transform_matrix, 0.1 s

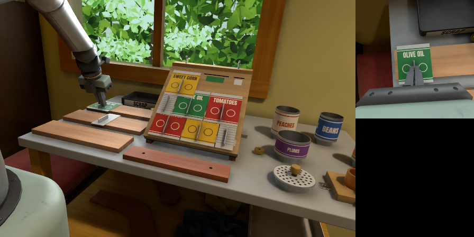R 744 297 34, 38 0 -92, 0 -100 0, 2. Base. Camera -46 -257 326, 90 27 -34, 31 -95 6
matrix: 0.923 -0.003 0.385 0.744 -0.003 -1.000 -0.002 0.297 0.385 0.000 -0.923 0.034; gripper: 0.002
base: 0.000 0.000 0.000

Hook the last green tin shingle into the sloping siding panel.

matrix: 0.923 -0.003 0.385 0.744 -0.002 -1.000 -0.002 0.296 0.385 0.001 -0.923 0.047; gripper: 0.000
